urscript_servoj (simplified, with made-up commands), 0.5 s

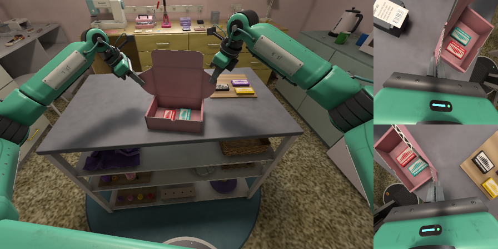R joints 87 19 -69 76 -95 90 -8, 690 -29 984, 16 30 -94, 90 -44 1, 2. L joints 71 48 -52 86 -88 83 -31, 685 270 955, 25 -49 -84, -90 -44 -1, 2. Torso joints 504. Base. Head 7 46. Camera 116 5 1300, 70 9 -71, 12 -99 0
right: servoj([1.5255, 0.3362, -1.2055, 1.3311, -1.6522, 1.5670, -0.1381])
right: rq_move(251)
left: servoj([1.2442, 0.8381, -0.9150, 1.4989, -1.5292, 1.4545, -0.5345])
left: rq_move(250)
set_torso([0.504])
set_base([0.000, 0.000, 0.0000])
set_head([0.1225, 0.7990])

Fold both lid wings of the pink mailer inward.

right: servoj([1.5393, 0.3345, -1.2433, 1.4435, -1.7629, 1.5640, 0.3434])
right: rq_move(255)
left: servoj([1.2322, 0.8883, -0.9480, 1.7118, -1.7357, 1.3728, -0.0085])
left: rq_move(254)
set_base([0.000, 0.000, 0.0001])
